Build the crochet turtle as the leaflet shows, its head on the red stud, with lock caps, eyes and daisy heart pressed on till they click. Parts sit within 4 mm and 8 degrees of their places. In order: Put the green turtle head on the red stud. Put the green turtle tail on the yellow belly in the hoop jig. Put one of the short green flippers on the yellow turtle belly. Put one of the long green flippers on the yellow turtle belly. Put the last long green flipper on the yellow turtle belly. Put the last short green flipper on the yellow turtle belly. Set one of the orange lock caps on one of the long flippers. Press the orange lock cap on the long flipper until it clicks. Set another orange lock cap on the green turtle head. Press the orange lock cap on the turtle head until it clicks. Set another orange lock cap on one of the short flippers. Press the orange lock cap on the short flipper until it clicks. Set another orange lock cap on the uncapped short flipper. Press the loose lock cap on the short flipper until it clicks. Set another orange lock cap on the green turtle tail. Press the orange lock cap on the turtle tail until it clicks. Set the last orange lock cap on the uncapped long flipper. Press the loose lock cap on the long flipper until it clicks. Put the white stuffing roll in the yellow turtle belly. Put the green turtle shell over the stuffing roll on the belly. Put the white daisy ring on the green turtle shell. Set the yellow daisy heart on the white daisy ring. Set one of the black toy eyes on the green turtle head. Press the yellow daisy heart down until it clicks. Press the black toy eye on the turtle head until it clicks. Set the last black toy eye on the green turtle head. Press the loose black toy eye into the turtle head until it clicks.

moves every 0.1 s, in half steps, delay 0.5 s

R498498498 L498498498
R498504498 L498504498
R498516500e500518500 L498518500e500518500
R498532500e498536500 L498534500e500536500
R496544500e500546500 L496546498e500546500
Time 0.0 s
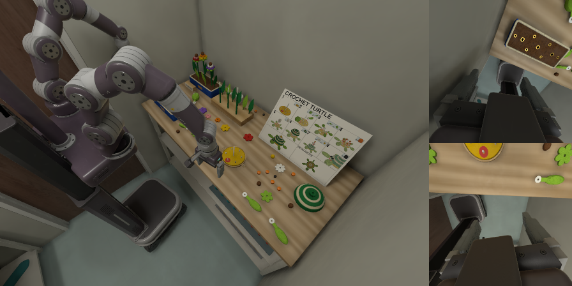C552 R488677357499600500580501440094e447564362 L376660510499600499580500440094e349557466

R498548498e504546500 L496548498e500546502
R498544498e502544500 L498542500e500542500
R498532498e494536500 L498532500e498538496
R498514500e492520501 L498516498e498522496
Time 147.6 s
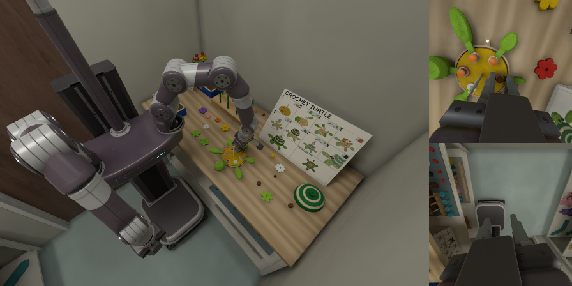C552 R441693288500600500436500423044e409579315 L524713407487598515576500564025e504592400

hold
hold
hold
L498498500500500500475
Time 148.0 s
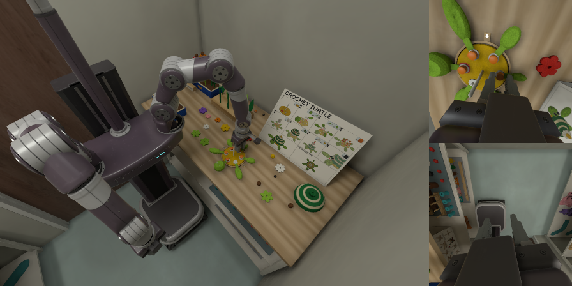C552 R441693288500600500436500423044e409579315 L525712406499600501576500565025e501589406

hold
hold
hold
L498500500
L498508500
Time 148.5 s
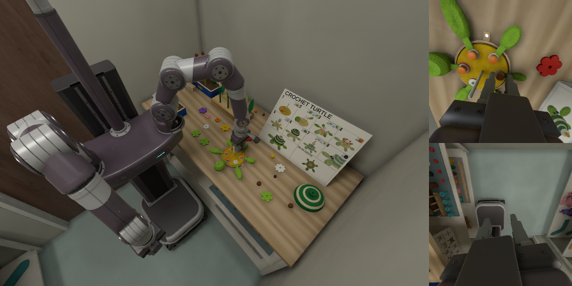C552 R441693288500600500436500423044e409579315 L525712407500600500576500565025e501589407

L498512500
L496514500
L496518500
L496522500
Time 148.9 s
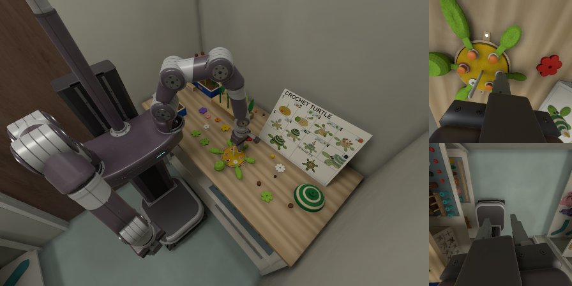C552 R441693288500600500436500423044e409579315 L525712407500600500576500565000e501589407

L496524500
hold
hold
L496508500
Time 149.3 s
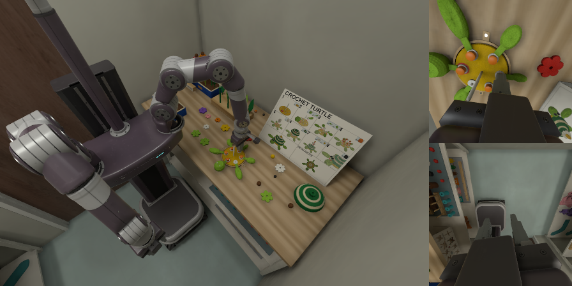C552 R441693288500600500436500423044e409579315 L525714407500600500576500565000e502590407

L496494500
L498478500500502500500
L500462504500504498500
L503448514500510498500
L510442525502518500500
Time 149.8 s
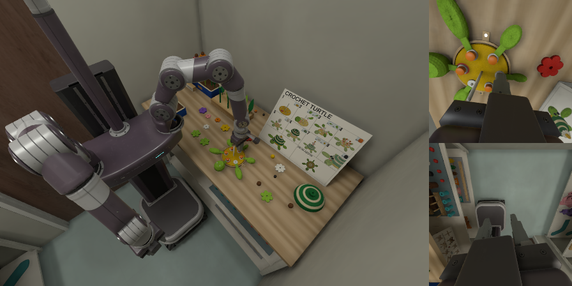C552 R440693288500600500436500423044e409579315 L525714407500600500576500565000e502590407

L524438544504530498500
L535434561504542496528
L540436571504550496500
L543444579506554496500
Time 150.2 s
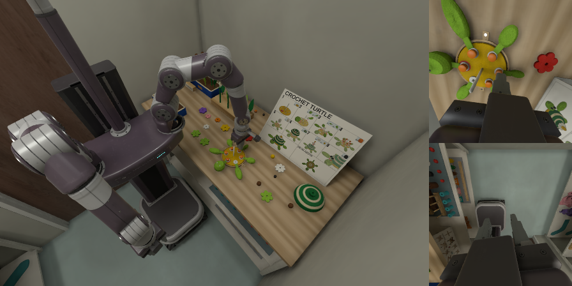C552 R441693288500600500436500423044e409579315 L525708407501600500578500563000e500586407

L545450585506556496500
L547458584508556497500
L547462586508558497500
L547464588508558495500
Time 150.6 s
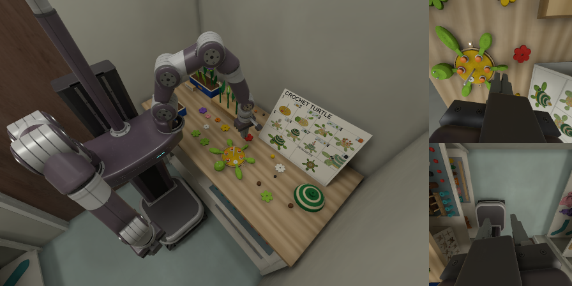C552 R441693288500600500436500423044e409579315 L531695418503600501591497541021e494578412

L545468589510558495500
L546470591512560495500
L544472593512562497500
L540478593512562497500
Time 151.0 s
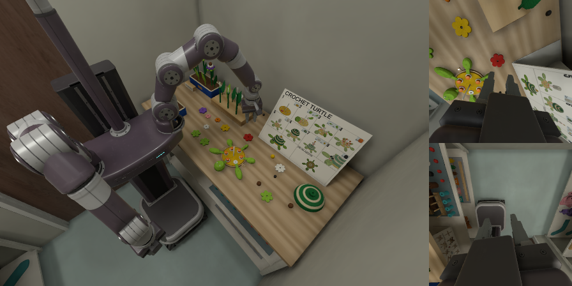C552 R441693288500600500436500423044e409579315 L543684438507600503600493494028e493576422

L536494595512564499500
L528514596510562501500
L515544583506556505500
L504570568505546508500
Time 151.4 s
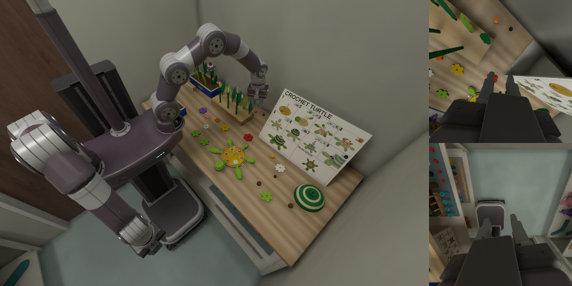C552 R441693288500600500436500423044e409579315 L552679455511599504590492457028e494578428

L496578548502534506500
L491574533500522506500
L490560519500514504500
L493546511500508502500
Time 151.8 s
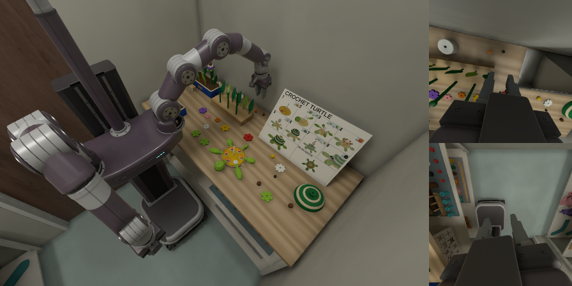C552 R441693288500600500436500423044e409579315 L559679475512599505561496420028e499587439

L494530504500504502500
L496520502
L498510500
L498502500
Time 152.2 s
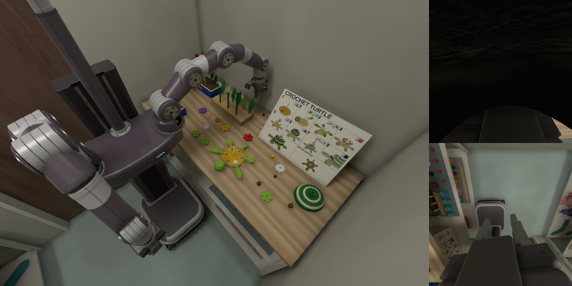C552 R441693288500600500436500423044e409579315 L558697485507600502540499408028e504605449

L498500500
hold
hold
hold
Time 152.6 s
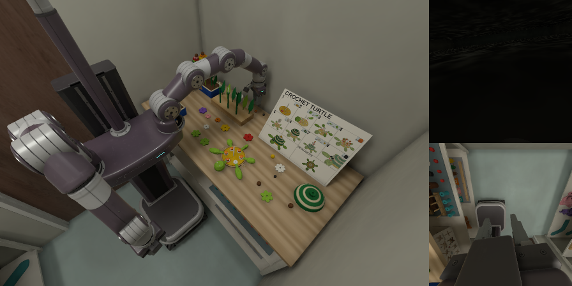C552 R441693288500600500436500423044e409579315 L557702486506600502538500407028e505609450

hold
L498506500
L500514500
L504524500
L506532501
L504538502
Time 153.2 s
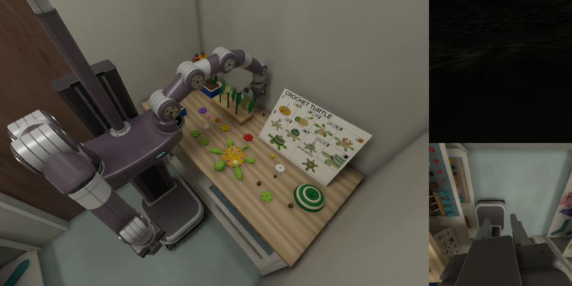C552 R441693288500600500436500423044e409579315 L557702486506600502538500407028e505609450

L502538500
L500534500
L498528500
L496524500
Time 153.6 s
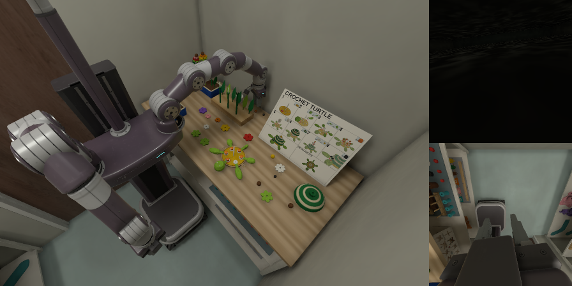C552 R441693288500600500436500423044e409579315 L558706486506600502538500408028e506612450

L498520500
L498514500
L498510498
L498506498
